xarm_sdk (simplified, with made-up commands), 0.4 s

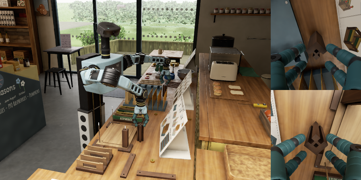R 375 -72 916, 0 0 -100, -89 -46 0, 36, tips 19 -26 131, 19 26 131, -19 26 131, -19 -26 131. L 199 766 935, 0 0 -100, 100 3 0, 36, tips 19 26 131, 19 -26 131, -19 -26 131, -19 26 131. Base. Camera 1037 -1304 1676, -46 81 -35, 87 50 0
right.set_servo_cartesian([375.2, -72.3, 915.7, 179.9, 0.0, -62.3])
right.set_gripper_position(273)
right.move_thumb(18.6, -26.1, 131.3)
right.move_index(18.6, 26.0, 131.2)
right.move_middle(-18.6, 26.0, 131.2)
right.move_ring(-18.6, -26.3, 131.5)
left.set_servo_cartesian([198.7, 766.1, 935.5, -180.0, 0.0, 91.5])
left.set_gripper_position(271)
left.move_thumb(18.9, 25.6, 131.2)
left.move_index(18.6, -26.1, 131.1)
left.move_middle(-18.6, -26.1, 131.0)
left.move_ring(-18.6, 25.9, 130.7)
base.move(0.0, 0.0, 0.0)

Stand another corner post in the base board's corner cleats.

right.set_servo_cartesian([375.2, -72.5, 895.0, 180.2, -0.3, -61.8])
right.set_gripper_position(274)
right.move_thumb(18.6, -26.2, 131.3)
right.move_index(18.6, 26.7, 131.5)
right.move_middle(-18.6, 26.8, 131.5)
right.move_ring(-18.6, -26.5, 131.5)
left.set_servo_cartesian([198.7, 766.1, 935.4, -180.0, 0.0, 91.5])
left.set_gripper_position(269)
left.move_thumb(18.9, 25.7, 131.2)
left.move_index(18.6, -26.2, 131.0)
left.move_middle(-18.6, -26.2, 131.0)
left.move_ring(-18.6, 26.0, 130.6)
base.move(0.0, -0.1, 0.0)
